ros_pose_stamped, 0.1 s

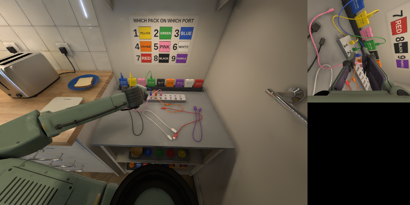R 730 77 135, 83 -2 -56, 51 -38 77, 18. Base. Head 1 45. Camera 237 1 529, 71 1 -70, 1 -100 0
pose: {position: {x: 0.7299, y: 0.0774, z: 0.1352}, orientation: {x: 0.737, y: 0.487, z: 0.385, w: 0.268}}
gripper: {position: 0.0180}
base: {forward: 0.0000, left: 0.0000, turn_left: 0.000}
head: {pan: 0.010, tilt: 0.778}

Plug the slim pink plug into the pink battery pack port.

pose: {position: {x: 0.7285, y: 0.1164, z: 0.1332}, orientation: {x: 0.657, y: 0.638, z: 0.284, w: 0.283}}
base: {forward: 0.0000, left: 0.0001, turn_left: 0.000}
head: {pan: 0.008, tilt: 0.778}
